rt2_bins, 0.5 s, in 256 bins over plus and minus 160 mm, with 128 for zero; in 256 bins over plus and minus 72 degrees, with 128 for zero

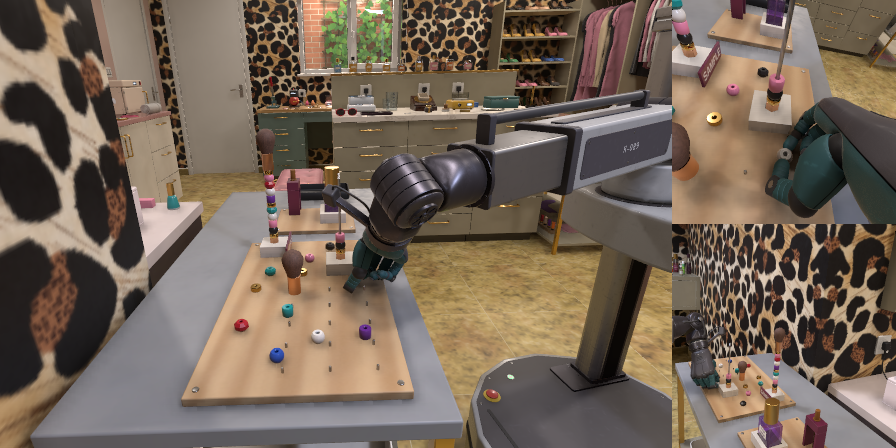R 666 58 -3, 40 -10 -91, -51 -85 -13, 0, tips 18 34 103, 19 60 104, 6 34 82, -8 30 74, -17 31 65. Base. Camera 808 599 316, -20 -91 -35, -98 22 -2

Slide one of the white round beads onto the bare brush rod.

0 119 121 167 129 127 141 255 128 125 129 127 130 130 128 127 124 128 127 125 128 127 125 128 128 128
